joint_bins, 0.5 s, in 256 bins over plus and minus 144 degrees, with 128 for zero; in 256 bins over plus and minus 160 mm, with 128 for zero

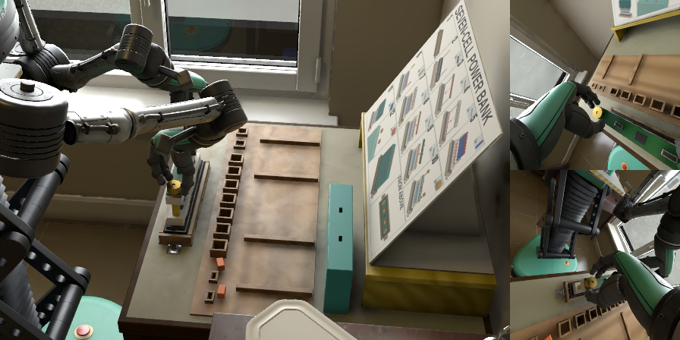R joints 90 32 -108 87 129 -73 -100, 388 -59 922, -2 1 -100, -80 60 2, 32, tips 15 23 124, 24 70 125, 6 71 125, -10 40 66, -21 40 59. L joints 8 0 -33 120 -38 -116 67, 385 115 922, -1 -1 -100, -59 -81 1, 32, tips 15 -23 124, 24 -70 125, 7 -70 125, -10 -40 66, -21 -39 60. Torso joints 326. Base. Camera 626 -1024 1714, -8 79 -61, 99 11 0

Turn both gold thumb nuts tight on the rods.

128 129 128 129 128 130 130 49 128 133 128 127 121 128 128 122 128 128 128 128 128 128 128 127 129 128 129 129 130 126 53 128 123 128 128 134 128 128 134 128 128 128 128 128 128 128 128 128 128 128
